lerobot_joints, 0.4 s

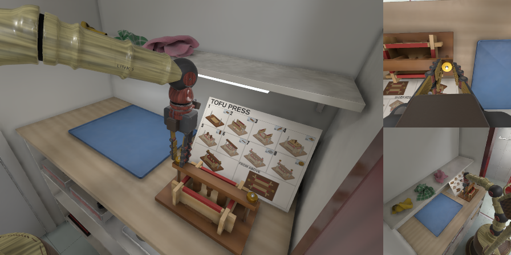R joints 15 8 20 80 0 72 154, 592 -148 145, 0 0 -100, -20 98 0, 28. Torso joints 17. Base. Camera 263 -484 554, 64 56 -52, 69 -72 6
{"j1.pos": 14.8, "j2.pos": 7.9, "j3.pos": 19.5, "j4.pos": 79.9, "j5.pos": -0.2, "j6.pos": 72.4, "j7.pos": 153.9, "grip.pos": 21, "t1.pos": 16.9, "forward.pos": 0.0, "left.pos": 0.0, "turn_left.pos": 0.0}

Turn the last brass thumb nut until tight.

{"j1.pos": 14.8, "j2.pos": 8.2, "j3.pos": 19.4, "j4.pos": 79.6, "j5.pos": -0.2, "j6.pos": 72.7, "j7.pos": 156.5, "grip.pos": 45, "t1.pos": 16.9, "forward.pos": 0.2, "left.pos": -0.1, "turn_left.pos": 0.0}
